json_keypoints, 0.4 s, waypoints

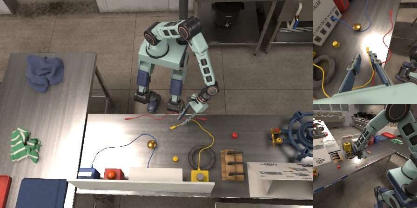R 413 282 82, 51 -43 -74, -66 -75 -2, 31. Base. Camera 1092 478 1758, -39 -20 -90, -32 94 -7
{"arm": {"points": [351.6, 334.0, 171.7, 429.7, 301.3, 82.9, 396.0, 263.0, 82.0]}, "base": [0.0, 0.0, 0.000]}

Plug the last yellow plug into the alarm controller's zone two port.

{"arm": {"points": [361.4, 324.4, 149.2, 435.7, 284.9, 60.0, 399.0, 249.6, 59.6]}}
